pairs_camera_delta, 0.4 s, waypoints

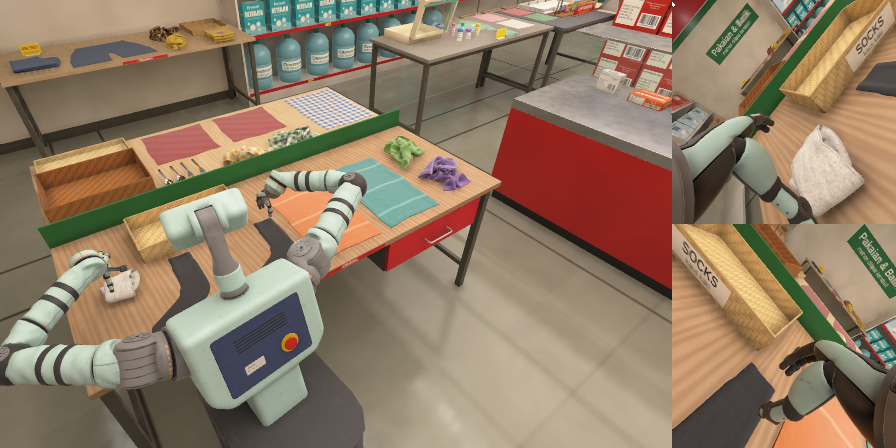R -275 -54 1575, 0 77 64, -65 -49 59, 50, tips 13 8 105, 17 71 105, 4 71 106. L -728 167 1303, -7 68 73, 44 68 -59, 81, tips 12 31 89, 18 -110 90, 3 -110 91. Base. Camera 1814, 0 -77 -64

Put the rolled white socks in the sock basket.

R: position x=+0 y=+0 z=+0 grip=+1 thumb thumb_x=+0 thumb_y=+0 thumb_z=+0 index index_x=+0 index_y=-1 index_z=+0 middle middle_x=+0 middle_y=+0 middle_z=+0 | L: position x=-2 y=+3 z=+9 rotation rx=-0.7 ry=-0.5 rz=-1.0 thumb thumb_x=+0 thumb_y=+1 thumb_z=-1 index index_x=+0 index_y=+0 index_z=+0 middle middle_x=+0 middle_y=-1 middle_z=-1 | base forward=+0 left=+0 turn_left=+0.0
